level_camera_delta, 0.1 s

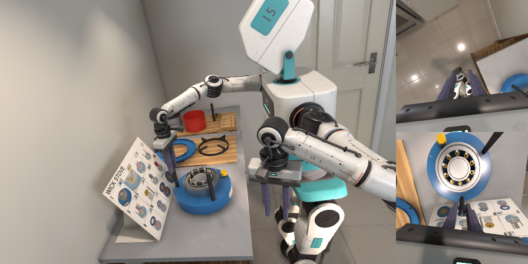R -235 656 976, 0 100 0, -35 0 -94, 24. L 124 572 550, 0 100 0, -92 0 40, 37. Base. Camera 829, -8 45 89, 98 18 0

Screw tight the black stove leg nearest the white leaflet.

R500500500500444500500 L500500500
